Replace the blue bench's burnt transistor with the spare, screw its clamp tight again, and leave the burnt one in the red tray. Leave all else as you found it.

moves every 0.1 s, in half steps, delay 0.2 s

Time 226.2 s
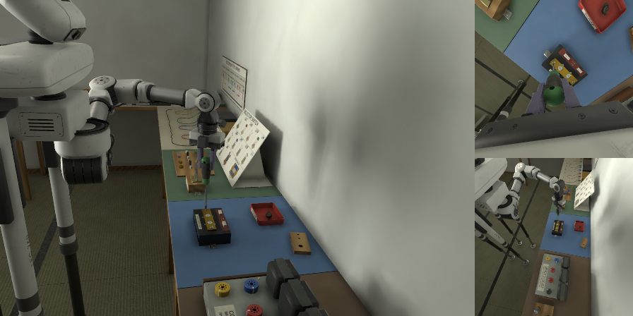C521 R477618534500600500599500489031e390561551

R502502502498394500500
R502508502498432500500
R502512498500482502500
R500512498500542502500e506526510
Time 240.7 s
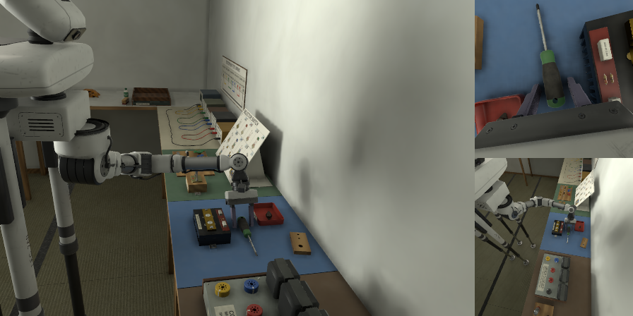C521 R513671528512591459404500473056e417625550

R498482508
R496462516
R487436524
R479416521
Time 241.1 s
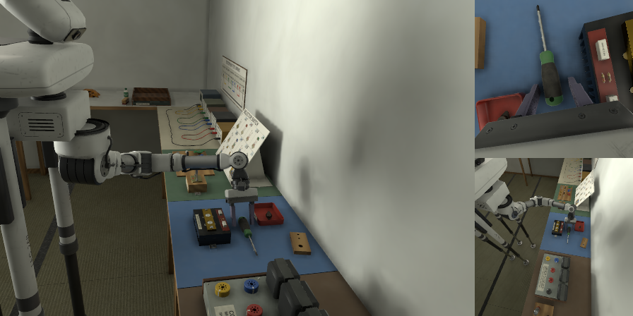C521 R513667530512591459404501473056e417623551

R468400507
R458398489
R462418483
R472446485
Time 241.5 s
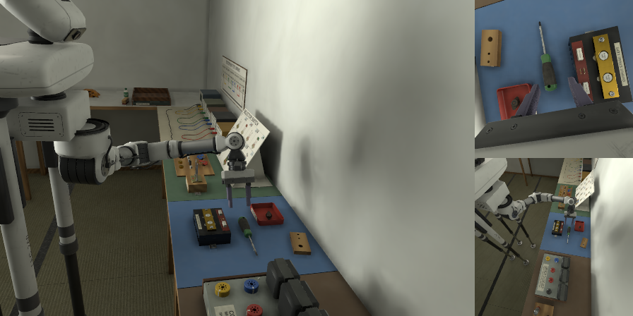C521 R506647531512591460404501473056e412614554

R486474492
hold
hold
hold
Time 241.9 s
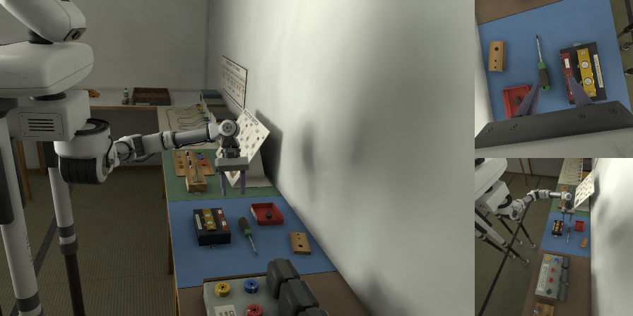C521 R503640529512591460404501473056e410611555

hold
hold
hold
hold
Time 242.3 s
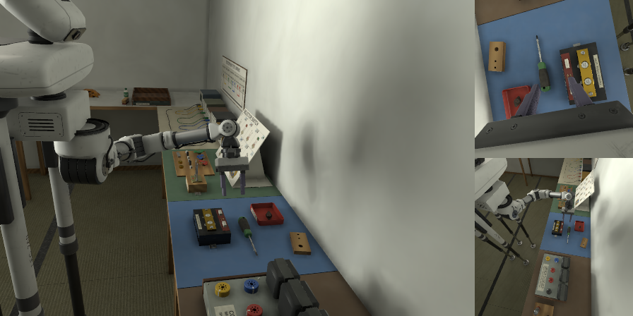C521 R503640529512591459404500473056e410611555

hold
hold
hold
hold
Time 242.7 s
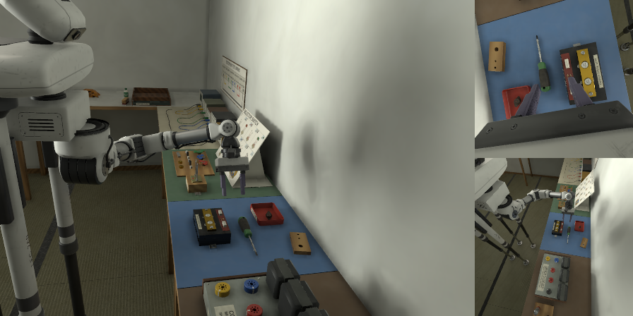C521 R503640529512591459404500473056e410611555

done
